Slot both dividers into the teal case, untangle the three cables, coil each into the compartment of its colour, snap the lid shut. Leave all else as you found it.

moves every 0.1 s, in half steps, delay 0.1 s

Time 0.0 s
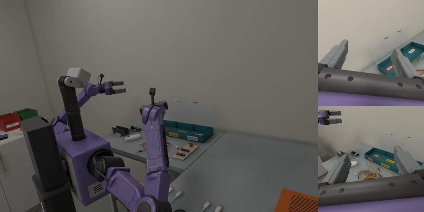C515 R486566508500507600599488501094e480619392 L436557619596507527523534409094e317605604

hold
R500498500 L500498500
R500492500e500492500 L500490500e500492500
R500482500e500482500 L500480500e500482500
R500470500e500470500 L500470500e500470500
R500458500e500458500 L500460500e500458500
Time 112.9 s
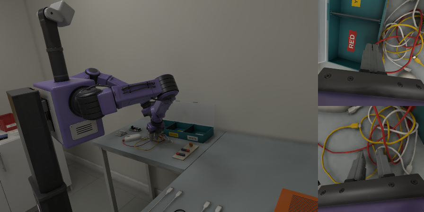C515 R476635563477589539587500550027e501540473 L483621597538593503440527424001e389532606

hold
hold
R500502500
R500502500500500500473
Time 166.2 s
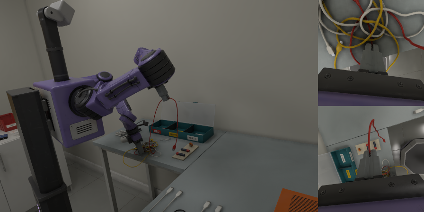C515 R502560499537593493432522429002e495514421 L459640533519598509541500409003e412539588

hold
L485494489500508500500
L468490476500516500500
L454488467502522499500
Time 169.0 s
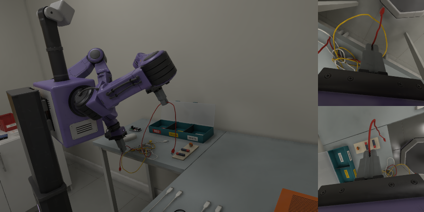C515 R500565502537593493432521429002e497514423 L436630525521598501412519543003e413504566

L496502508508534501500e498498501
L500500503
hold
hold
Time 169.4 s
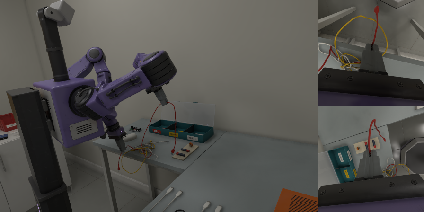C515 R500565502537593493432521429002e497515423 L436630527521598501425515565002e412503565

hold
hold
hold
hold
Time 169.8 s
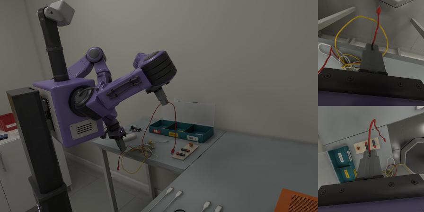C515 R500565502537593493432522429002e497515423 L436630527521598502426515566002e412503565

R514504485499500498500 L515506511
R528508470499500496500 L531510522
R544514455500500493500 L544516533
R551516448499500491500 L547516535500500500514
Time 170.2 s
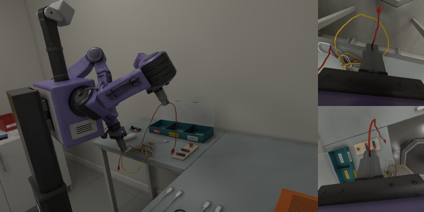C515 R501565500538592493433522429002e496515422 L437631528521598501426515565002e413503565

R553516447499500491500 L536512526
R548514450497500492500 L522502516
R534508465498500494500 L510476510
L504448509499498498508
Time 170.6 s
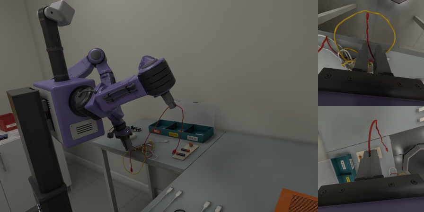C515 R509568492541591492434524429002e494521413 L444633532521598501426515565016e413505566

R506502491 L505434514494488499500
R500500497 L509434516490474500500
L511452519483454500500e458476541
L513470518477434502500e468496548
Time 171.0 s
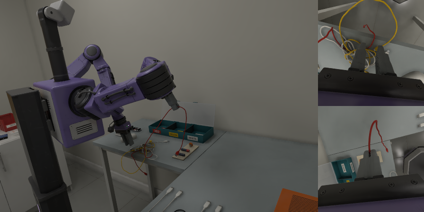C515 R512569489543590492434525429002e493522410 L444625534521598500423516561024e408499568

L516486518472422503500e474510553
L520494520468414504500e478520555
L519498523468414504500
L519500523468412504500
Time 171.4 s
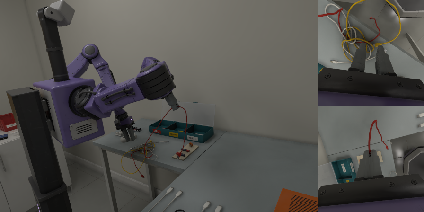C515 R512569489543590492434525429002e493522410 L447621537521598495406521526024e403499576

L518500521467412506500
L517500520467412509500
L516500518468414511500
L517500520468414511500
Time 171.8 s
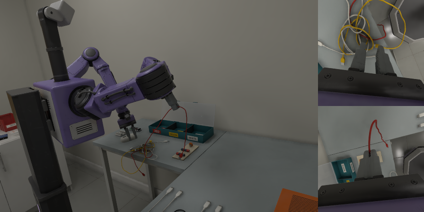C515 R512569489543590492434525429002e493522410 L450621540522597488405518476024e400503584

L517500520468416511500e480524537
L516500518469422512500e481522531
L512500513479442508500e487512519
hold
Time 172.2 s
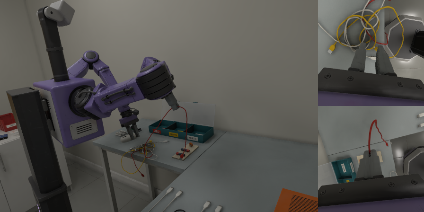C515 R512569489543590492434525429002e493522410 L453621543523596481424505435024e396507591

hold
hold
hold
hold
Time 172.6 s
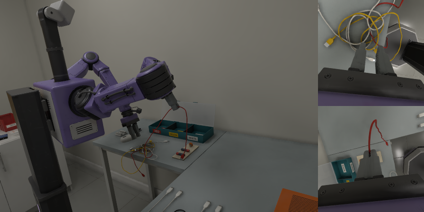C515 R512569489543590492434525429002e493522410 L453621544523595480435500424024e396508592

hold
hold
hold
hold
